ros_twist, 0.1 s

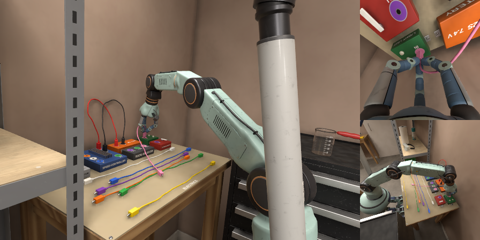R 651 -297 72, 29 -12 -95, 83 52 19, 3, tips 0 -9 145, 7 7 146, -9 4 145. Base. Camera -112 595 356, 53 -83 -19, -83 -55 8

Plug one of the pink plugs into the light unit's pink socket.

twist: {linear: {x: -0.004, y: 0.001, z: -0.026}, angular: {x: 0.00, y: 0.00, z: 0.00}}
gripper: {position: 0.000}
thumb: {thumb_x: 0.000, thumb_y: 0.005, thumb_z: -0.010}
index: {index_x: -0.012, index_y: -0.008, index_z: -0.011}
middle: {middle_x: 0.014, middle_y: -0.005, middle_z: -0.011}
cmd_vel: {linear: {x: 0.000, y: 0.000}, angular: {z: 0.00}}
